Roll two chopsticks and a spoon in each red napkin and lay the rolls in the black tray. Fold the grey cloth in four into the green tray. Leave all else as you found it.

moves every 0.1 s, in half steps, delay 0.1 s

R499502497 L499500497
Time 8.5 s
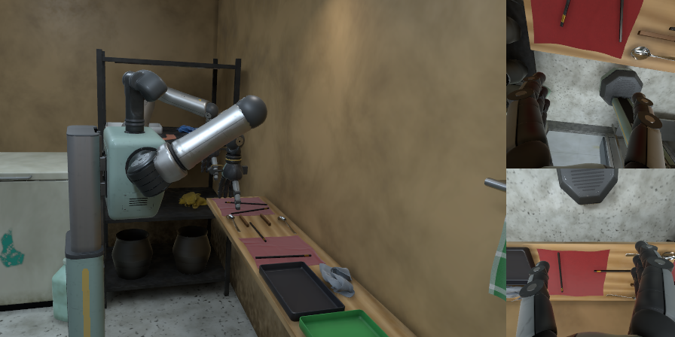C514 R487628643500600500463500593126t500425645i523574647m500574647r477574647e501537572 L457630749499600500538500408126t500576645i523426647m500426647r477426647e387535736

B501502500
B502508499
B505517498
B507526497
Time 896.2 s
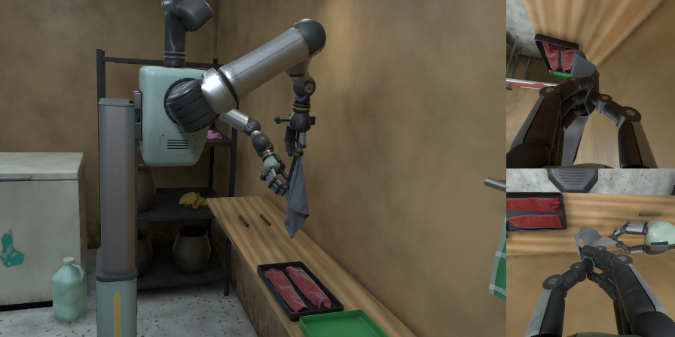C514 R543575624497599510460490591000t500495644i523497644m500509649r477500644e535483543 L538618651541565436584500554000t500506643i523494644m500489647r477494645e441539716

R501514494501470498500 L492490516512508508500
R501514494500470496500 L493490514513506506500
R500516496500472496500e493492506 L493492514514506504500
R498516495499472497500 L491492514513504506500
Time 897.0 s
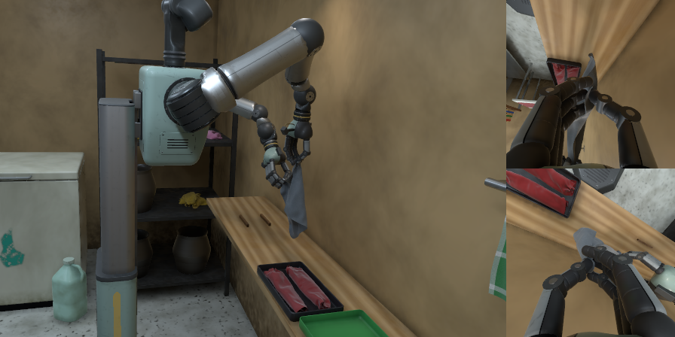C514 R545582623497600509423493563000t500495644i523497644m500510649r477500644e534483545 L535613659529580448589498546000t500506643i523494644m500489647r477494645e444532716

R500524496501468498500 L491490514516506508500
R501526494501468498500 L493492514517506506500
R501526494500466496500 L494492513519504507500
R501526494500468496500 L494490513518504509500
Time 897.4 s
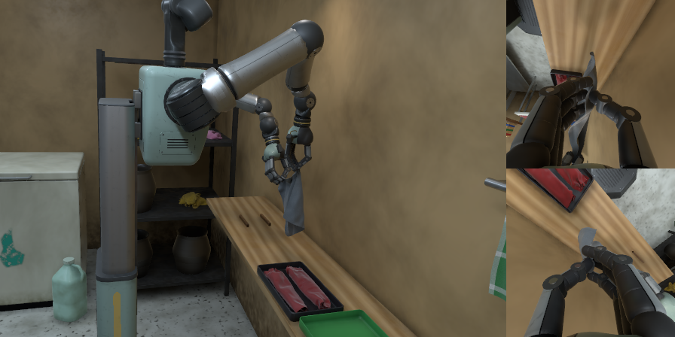C514 R545587623497600508409494542000t500495644i523497644m500510649r477500644e534484547 L534611663523588458590497543000t500506643i523494644m500489647r477494645e448528716

R501526494501468498500 L492492512518504509500
R501526494499468497500e494502513 L492492512519504507500
R503526495499470497500e493500514 L493492510518504509500
R500524496501470498500 L493492510516504508500
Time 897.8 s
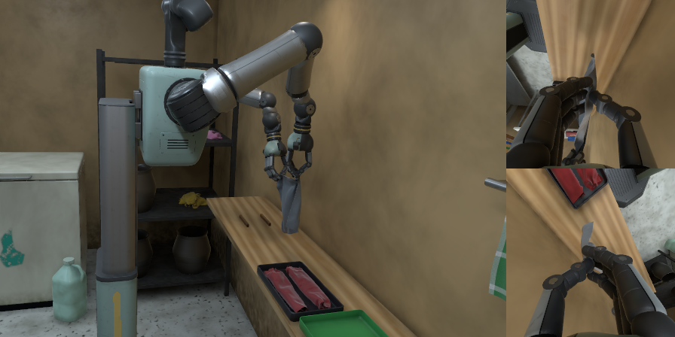C514 R546593622498600506402497518000t500495644i523497644m500510649r477500644e534485549 L532609666517594469592497539000t500506643i523494644m500489647r477494645e452524714

R502524496501470498500 L495494511516504508500
R501524494499472497500 L493494510516504508500
R501524494499474497500 L495494511516504508500
R501522494501476498500 L494494508516504508500
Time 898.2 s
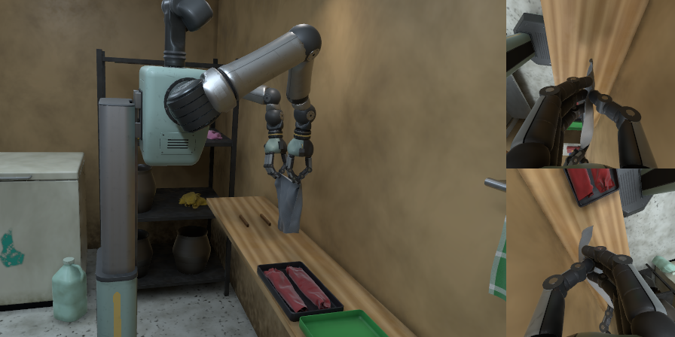C514 R546598622498600506400498496000t500495644i523496644m500510649r477500644e534486552 L531608670510598481593498536000t500506643i523494644m500489647r477494645e457521712

R502520496501476498500 L494494508514504507500e523480489
R503518495499478497500 L495494506513504506500e521476488
R501518494499480497500e508516502 L495494506513504506500e522474486
R500516496501482498500e512518497 L494496508511504505500e519476487
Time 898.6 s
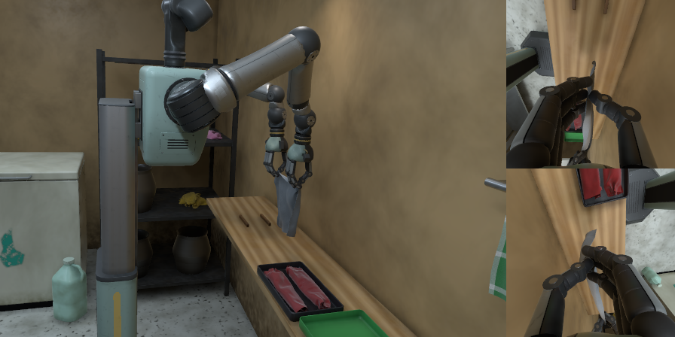C514 R547602621499600505402500479000t500495644i523496644m500510649r477500644e533487554 L530606672505599490594499533000t500506643i523494644m500489647r477493645e462517710

R501514494501484498500 L495498506508502506500e513480491
R501508494 L496498503e510488494
L497500501502500501500
R499502493500500500500
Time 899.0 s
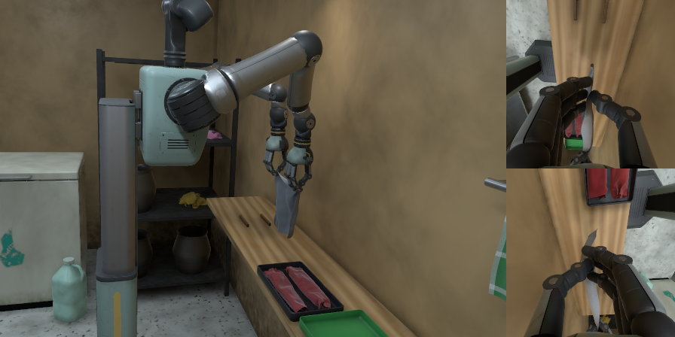C514 R547604622499600506405501469000t500495644i523496644m500510649r477499644e535490554 L530605673502600495595500531000t500506643i523494644m500489647r477492646e465513708

hold
hold
hold
hold
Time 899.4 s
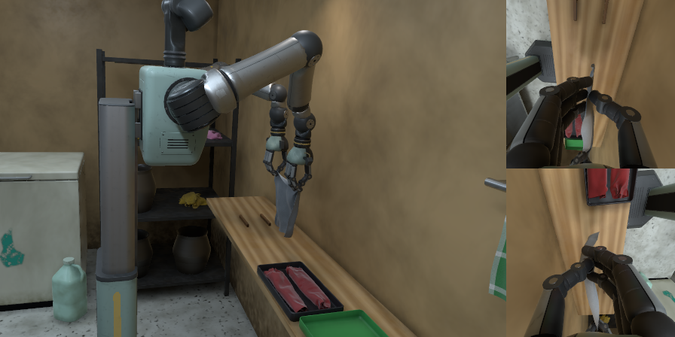C514 R547604621499600506405501469000t500495644i523496644m500510649r477499644e535490553 L530606673502600495595500531000t500506643i523494644m500489647r477492646e466513708

hold
hold
hold
hold
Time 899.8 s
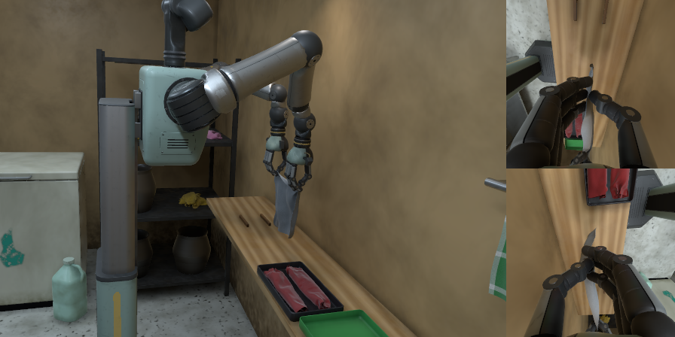C514 R547604622499600506405501469000t500495644i523496644m500510649r477499644e535490553 L530606673502600495595500531000t500506643i523494644m500489647r477492646e466513708

hold
hold
hold
hold
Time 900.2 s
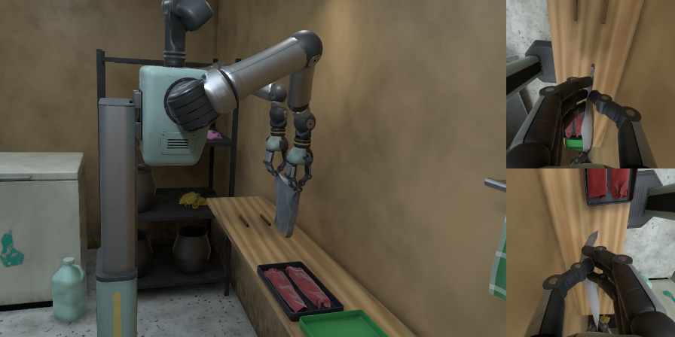C514 R547604622499600506405501469000t500495644i523496644m500510649r477499644e535490553 L530606673502600495595500531000t500506643i523494644m500489647r477492646e466513708

hold
hold
hold
hold
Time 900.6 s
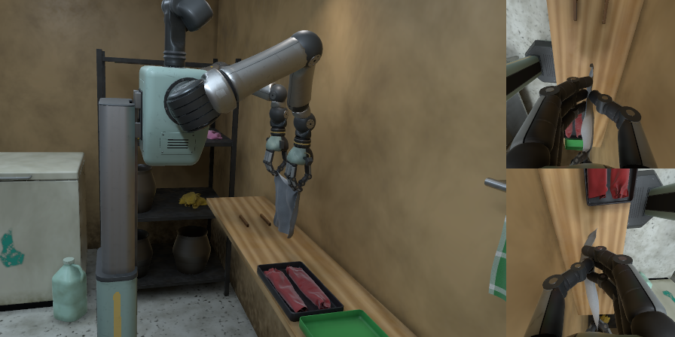C514 R547604622499600506405501469000t500495644i523496644m500510649r477499644e535490553 L530606673502600495595500531000t500506643i523494644m500489647r477492646e466513708

hold
hold
hold
R489504490498500499500 L486502496
R476506486496500498500 L474506490502500501500
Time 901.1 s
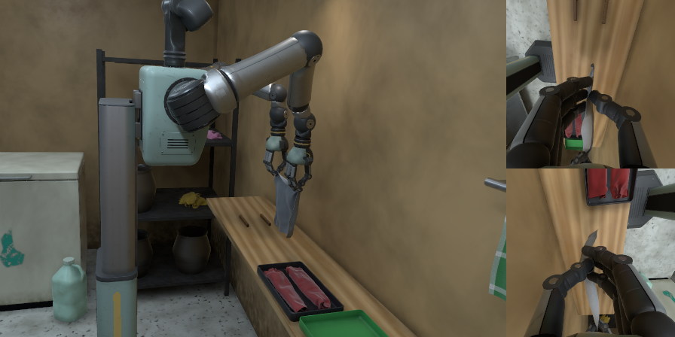C514 R547604622499600506405501469000t500495644i523496644m500510649r477499644e535490553 L530606673502600495595500531000t500506643i523494644m500489647r477492646e466513708

R466506484 L464508487
R460508481496502498500 L459508485502500501500
R457508479 L455508483504500502500e484494506
R454508480496500500500 L453510482e483482503
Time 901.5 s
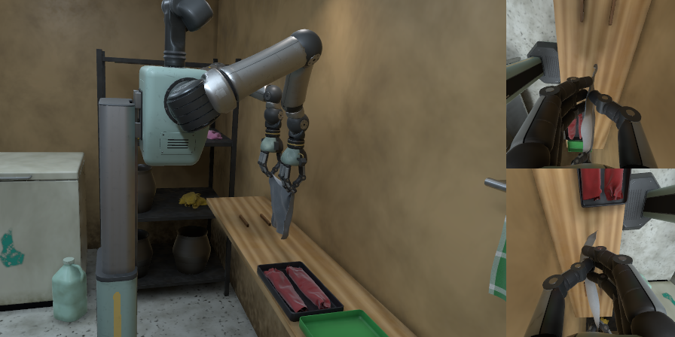C514 R541606619500600504405501469000t500495644i523496644m500510649r477499644e535489553 L523607671501600497595500531000t500506643i523494644m500489647r477492646e462513709

R453510478 L451510481502500501500e480488506
R452512480496502498500 L451512481504500502500e482500509
R454512480496502498500 L453512482e485508508
R456512481 L455514483502500501500e482504509
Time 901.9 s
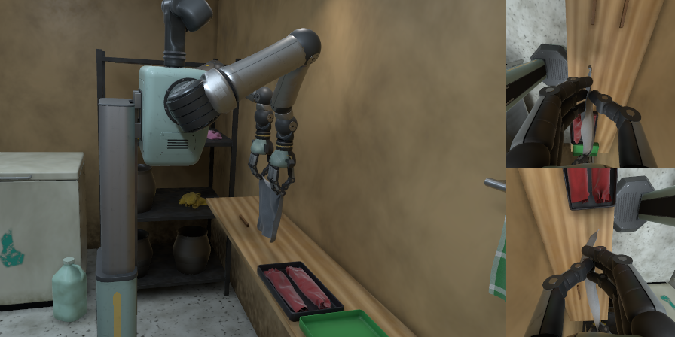C514 R529608616500600502405501469000t500495644i523496644m500510649r477499644e534488555 L512609667500600500595500531000t500506643i523494644m500489647r477492646e458512711

R459512483 L459514485
R462514482498500499500 L462514487
R466516484 L464516487
R467520485 L466520488
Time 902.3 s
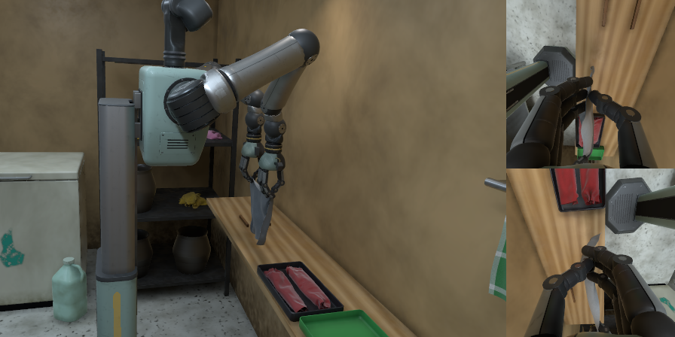C514 R521611613500600501405501469000t500495644i523496644m500510649r477499644e533489556 L504612664500600500595500531000t500506643i523494644m500489647r477492646e455514712

R469522485 L468522487
R471524486e498510514 L472524489
R477526487e498510514 L476526491
R486526491 L483526494
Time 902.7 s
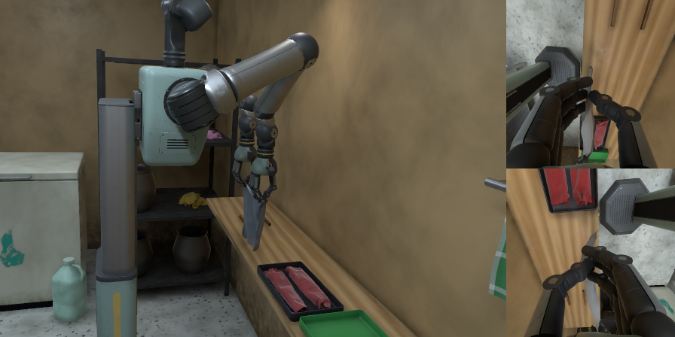C514 R515615611500600501405501469000t500495644i523496644m500510649r477499644e533491558 L498616662500600500595500531000t500506643i523494644m500489647r477492646e454516713

R494526493 L493526497
R504526495 L504526500
R512524497 L511526501
R516524499 L516524503
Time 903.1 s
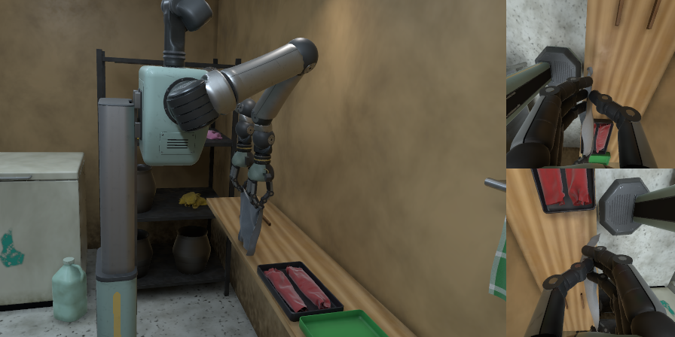C514 R514620611500600501405501469000t500495644i523496644m500510649r477499644e534495560 L497621662500600500595500531000t500506643i523494644m500489647r477492646e455519713

R519524502e513530500 L518524504
R521524503e519536493 L518522504
R522524501e516532494 L520522505
R523520502e510522498 L522520506
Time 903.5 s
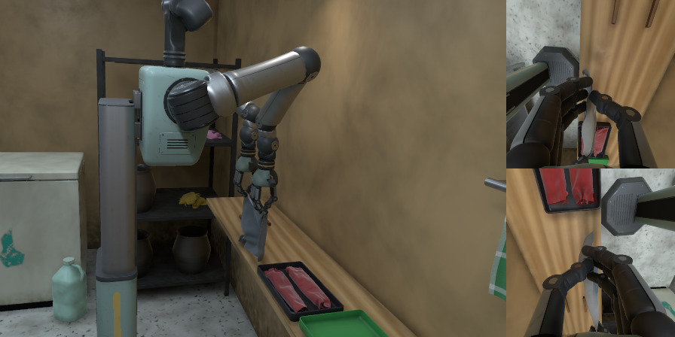C514 R518625612500600501405500469000t500495644i523496644m500510649r477499644e537501560 L501626663500600500595500531000t500506643i523494644m500489647r477492646e458521712

R527520504e503514504 L525520508
R527520504e503514504 L527520508
R529518505e511524496 L527520508
R532518506e515532492 L530518507
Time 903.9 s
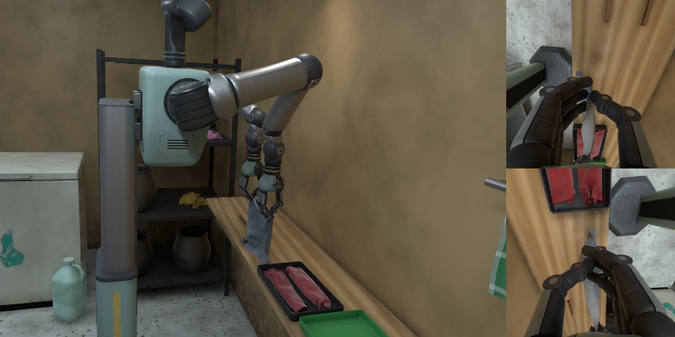C514 R524630614500600500405500469000t500495644i523496644m500510649r477499644e538505561 L507631665500600500595500531000t500506643i523494644m500489647r477492646e462523711

R533520505e511528496 L531518508
R533520505 L533518509
R534518507 L531520510
R532520506e508530497 L529520509
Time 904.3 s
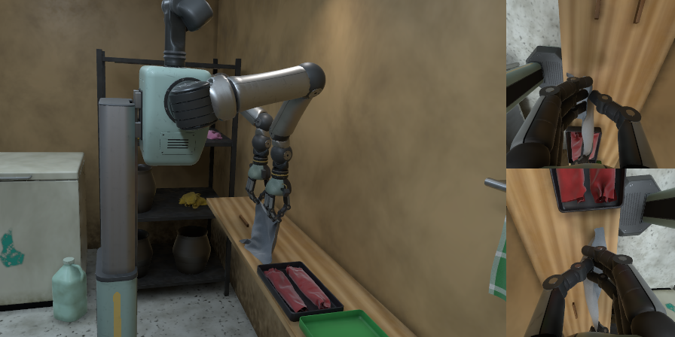C514 R531633616500600501405500469000t500495644i523496644m500510649r477499644e540511560 L514634667500600500595500531000t500506643i523494644m500489647r477492646e467524709

R532520506e509534495 L531520510
R531520504e504528500 L533520509501498498500
R533520505e504530500 L533522509
R534522507e509540495 L531522508501500498500
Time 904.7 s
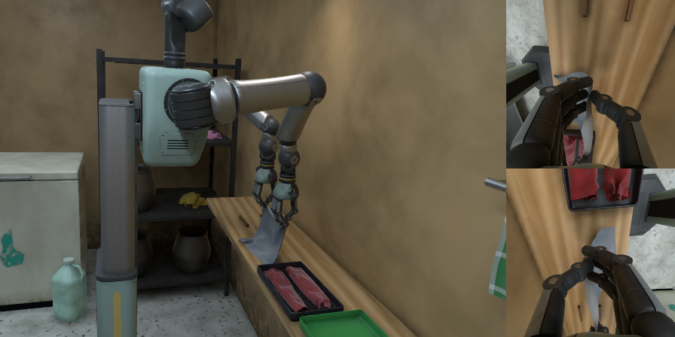C514 R539638619500600500405500469000t500495644i523496644m500510649r477499644e542519560 L522639670500600500595500531000t500506643i523494644m500489647r477492646e473527706

R534522507502502496500 L531522510
R535524506 L532522511502500496500
R532524506500500496500e499528506 L531524508
R532522506e500534504 L531522508502500496500
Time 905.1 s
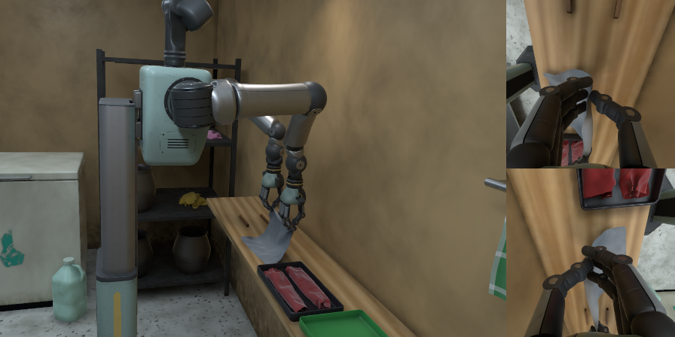C514 R546642621501600501405502469000t500495644i523496644m500510649r477499644e542524560 L528643672501600501595499531000t500506643i523494644m500489647r477492646e476529704

R533522505e497528507 L531522510
R533522505502502496500e497522507 L531522510500500496500
R531522506503502495500e498528504 L529522509
R529522505e498534504 L527522508502498496500
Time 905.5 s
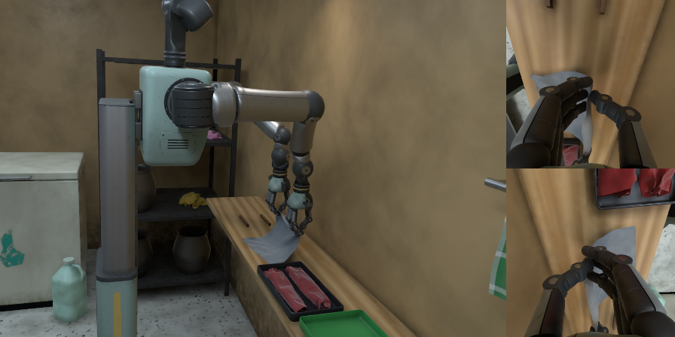C514 R553647623503600502405503469000t500495644i523496644m500510649r477499644e542530562 L536648674503600502595497531000t500506643i523494644m500489647r477492646e480532701

R529522505500500496500e494534508 L527522508503498495500
R529522505501500494500e493530506 L527522508503500495500
R527522504502502492500e495532502 L525522508501500494500
R527522504502502492500 L523522507502500492500
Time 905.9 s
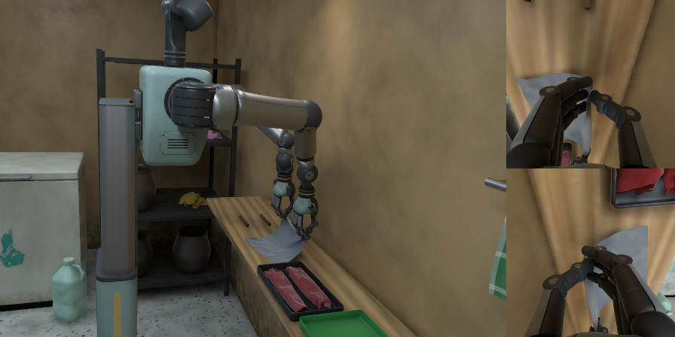C514 R559651625506600502405507469000t500495644i523496644m500510649r477499644e541537563 L542653677506600503595493531000t500506643i523494644m500489647r477492646e484535698

R527520504503500493500 L523520508503500493500
R522518504503500495500 L521520508503500495500
R521516503501502494500e491526505 L520516505501500494500
R517514501501502494500e494528504 L515514505501500494500
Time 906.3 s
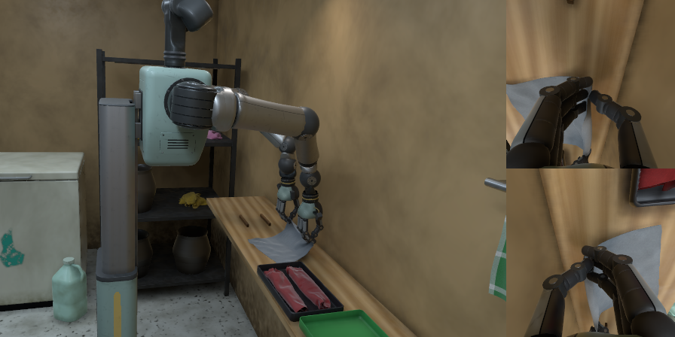C514 R565656627511599504406512469000t500495644i523496644m500510649r477499644e539543564 L548657678510599504595489531000t500506643i523494644m500489647r477492646e486538696

R510508498
R502504496501500498500
L498500499
R500500496
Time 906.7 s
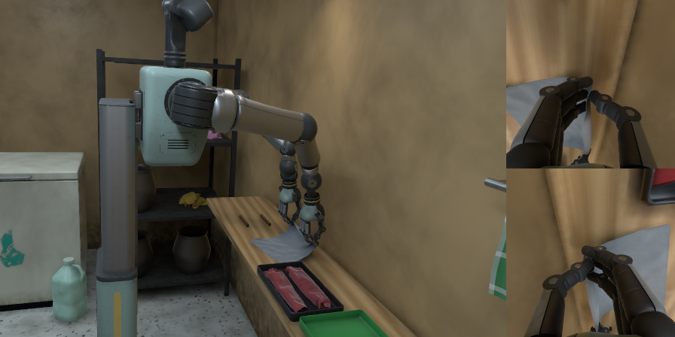C514 R567658628513599504406514469000t500495644i523496644m500510649r477499644e538546564 L550659679513599504594486530000t500506643i523494644m500489647r477492646e486539696

hold
hold
R500500496502506501500
R500498496504514502500 L496500498500498500500
R500498496504518502500 L495498497
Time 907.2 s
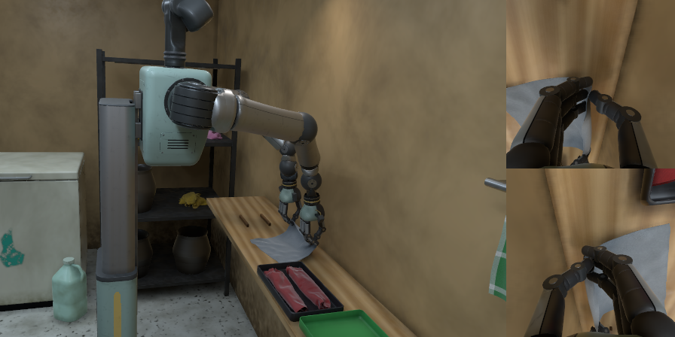C514 R567658628513599505405514471000t500495644i523496644m500510649r477499644e539546564 L550659679513599504594486530000t500506643i523494644m500489647r477492646e486539696

R500500496505520503500
R500500496505522503500 L496498498
R497498496505522504500 L495498497499498502500
R497498496505522504500
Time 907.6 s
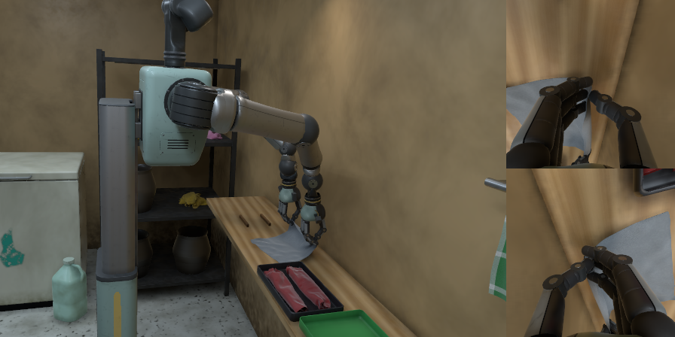C514 R567657628512599507402513488000t500495644i523496644m500510649r477500644e540547561 L549658679513599504594486531000t500506643i523494644m500489647r477492646e486539696

R497500496507524503500 L495500496
R498500495507526503500 L495498496499500502500
R500498496506528505500 L495498496
R499498497506528507500 L497498496501498503500
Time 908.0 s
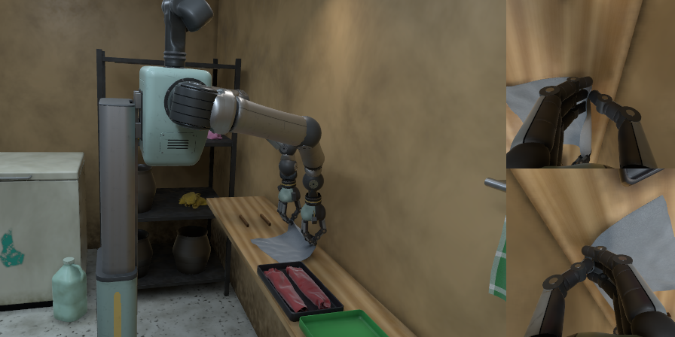C514 R567657627510599509401510507000t500495644i523496644m500510649r477500644e541549558 L549658679511599504594488532000t500506643i523494644m500489647r477492646e486539696

R499498497506528505500 L495498497
R497498496506530505500 L495498496
R497498496506530505500 L494498495499498502500
R499498497506532507500
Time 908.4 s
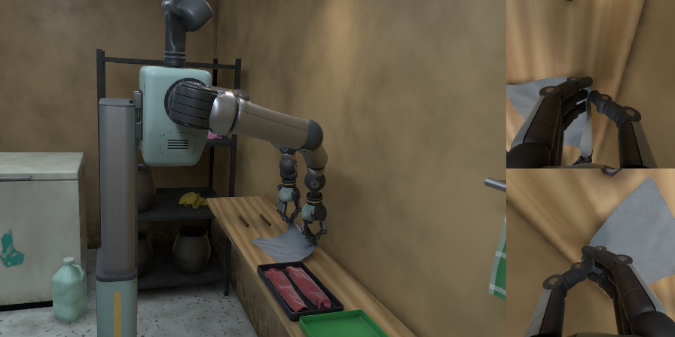C514 R567656627508599511404505526000t500495644i523496644m500510649r477500644e542550556 L548657678510599504594489533000t500506643i523494644m500489647r477492646e486539696

R499498497507532508500 L495498496
R497498496507532508500 L495498496499498502500
R497498496506532507500 L495498496
R499498497505534509500 L495498496499498502500
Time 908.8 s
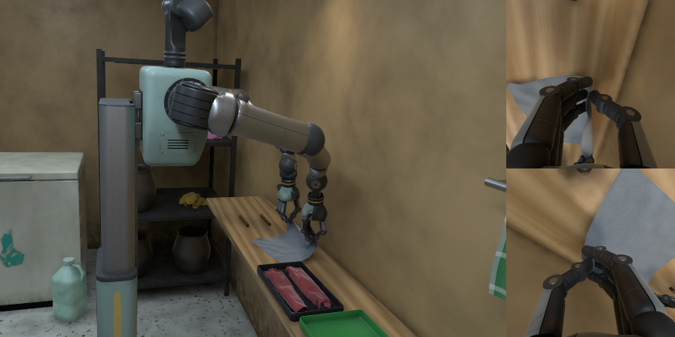C514 R567656627505599515414497552000t500495644i523496644m500510649r477500645e543553552 L547657678509600504593491535000t500506643i523494644m500489647r477493645e486539696

R498498499506534510500 L493498497
R496498498506534510500 L495498497
R497498496505534509500 L495498496499498502500
R497498496505534509500 L495496496
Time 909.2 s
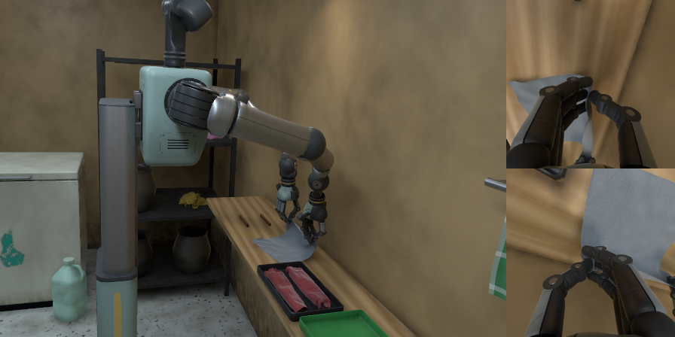C514 R567655627503598518431489572000t500495644i523496644m500510649r477500644e543556549 L546656677508600503593492536000t500506643i523494644m500489647r477493645e486538696

R499498497506534510500e503504488 L494498495499498502500
R499498497506534512500 L494498495499498502500
R499498497504534511500 L494498495499498502500
R497498496504534511500 L495498497
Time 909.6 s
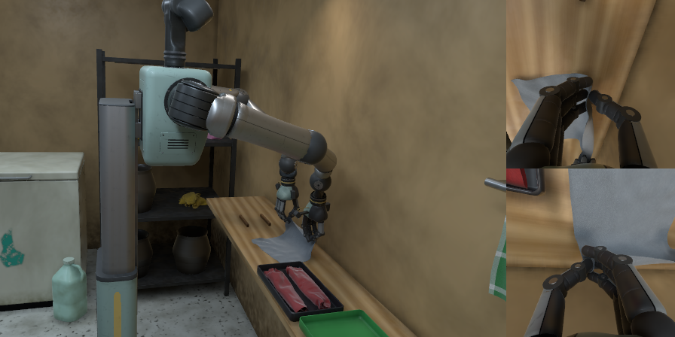C514 R566655627500598521453482587000t500495644i523496644m500510649r477500644e544557547 L545656676506600502593493537000t500506643i523494644m500489647r477493645e486538696

R497498496506534512500 L495498497499498502500
R499498497504534511500 L494498495
R499498497504534511500 L495498496
R496498498503534512500 L495498497499498502500
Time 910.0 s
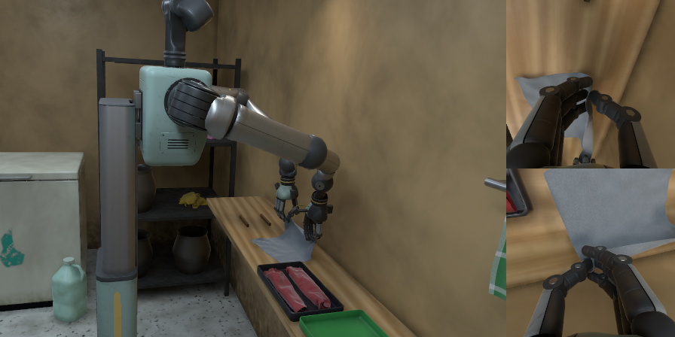C514 R566654627498597524476477594000t500495644i523496644m500510649r477500644e544560544 L545655676505600502592494538000t500506643i523494644m500489647r477493645e486538696

R497498496503532512500 L495498497
R499498497504532511500 L495498496499498502500
R499498497503532512500 L495498496
R499498497503530512500 L495498496
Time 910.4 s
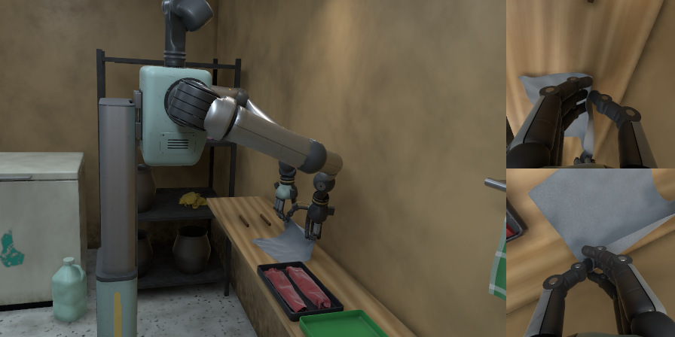C514 R566653627495596527506473596000t500495644i523496644m500510649r477500644e543563541 L544655676504600501592496540000t500506643i523494644m500489647r477493645e485537697

R499498497501528512500 L493498497501498503500
R497500496501528512500 L495498497
R497498496502528510500 L495498496
R499498497502528510500 L495498496499498502500
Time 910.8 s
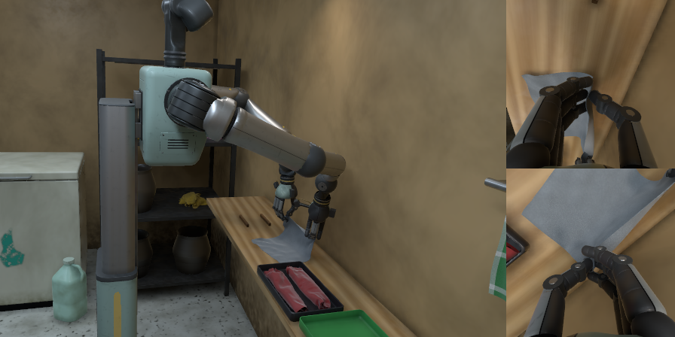C514 R566653627492595529527474593000t500495644i523496644m500510649r477500644e543565540 L543654675503600502591497540000t500506643i523494644m500489647r477493645e486537696

R499498497501526512500 L495498497
R497500496501524512500
R497500496502524510500 L496500498499500502500
R499498497500522509500 L495498496
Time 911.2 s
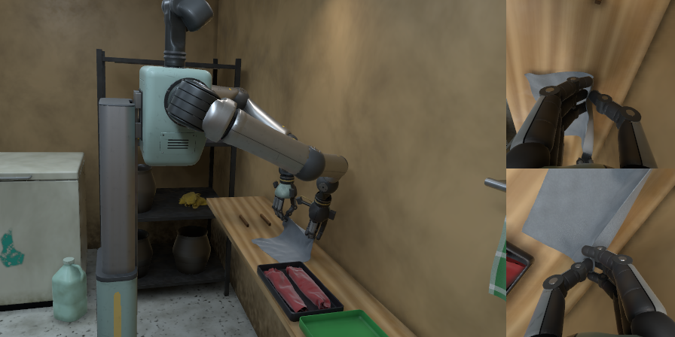C514 R566652627491594532547476585000t500495644i523496644m500510649r477500644e542567539 L542654675502600501591498541000t500506643i523494644m500489647r477493645e486537697

R499498497500522509500 L495498496500498500500
R498500499500520509500 L496498498500498500500
R497500496500518509500 L496500498
R499498497501516507500 L496500498499500502500
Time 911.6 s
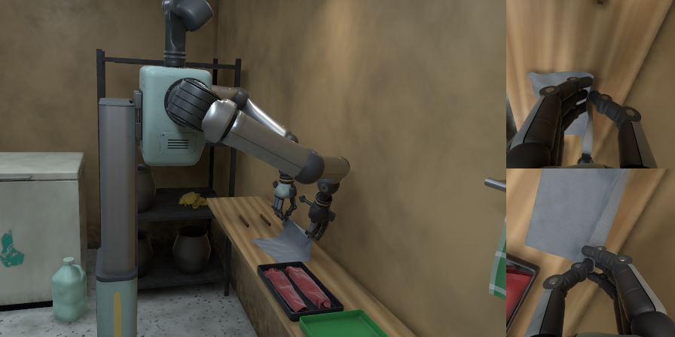C514 R566652627489594534562480576000t500495644i523496644m500510649r477500644e542568538 L542653674501600501591499542000t500506643i523494644m500489647r477493645e485537697

R499500497501514507500 L495500497
R498500499500508504500
hold
hold
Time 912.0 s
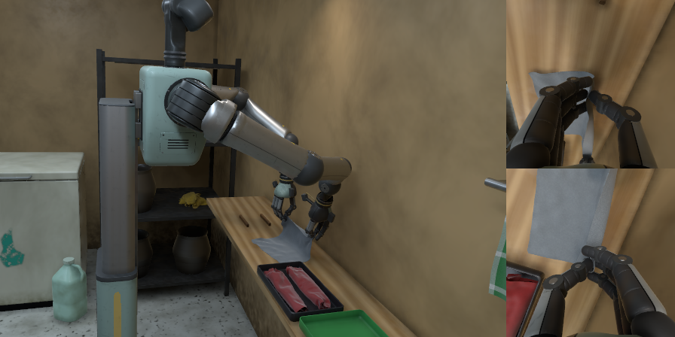C514 R566652627488593535570483569000t500495644i523496644m500510649r477500644e541569537 L541653674500600500591500542000t500506643i523494644m500489647r477493645e485537697

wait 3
L498500499
hold
hold
R491502491501502498500 L490500493502498496500
R484502486502504496500 L482500487503496495500
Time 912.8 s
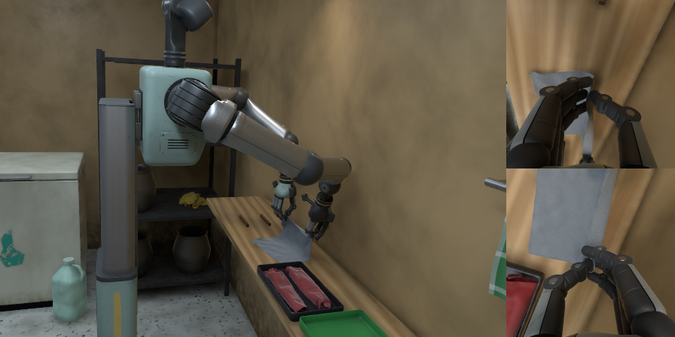C514 R566652627488593535570483569000t500495644i523496644m500510649r477500644e541569537 L541653674500600500591500542000t500506643i523494644m500489647r477493645e485537697

R479502483502504496500e503508466 L474502481503496493500
R475502482502504496500 L468502478502496492500
R474502481503504495500 L466504477502496490500
R471504482503506495500 L466504479502496490500
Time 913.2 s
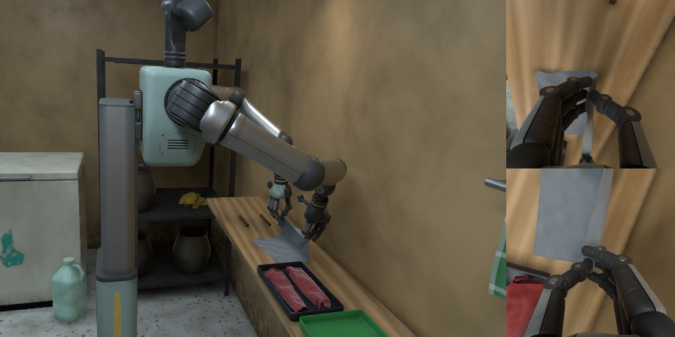C514 R562652624491593536572480567000t500495644i523496644m500510649r477500644e542572530 L536653671505600502589495545000t500506643i523494644m500489647r477493645e481537700

R473504483503506495500 L467504480502496490500
R474506481503504495500 L469506481502496490500
R475508482503504493500 L469508481502498490500
R474510485503504493500 L471510482502498490500
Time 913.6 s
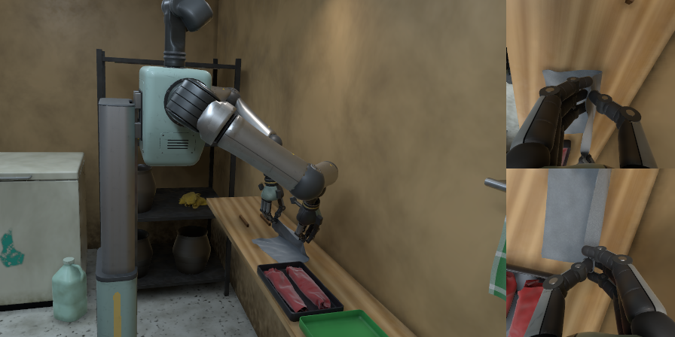C514 R556653620498592538573475563000t500495644i523496644m500510649r477500644e539577520 L529654667514599505587486547000t500506643i523494644m500489647r477493645e475539704

R474512485503504493500 L473512483503496488500e484506510
R474516485503504493500 L472514485503496488500e485508508
R476518484503506493500 L472516485503498488500e486512507
R476518484504504491500 L476518486503498488500
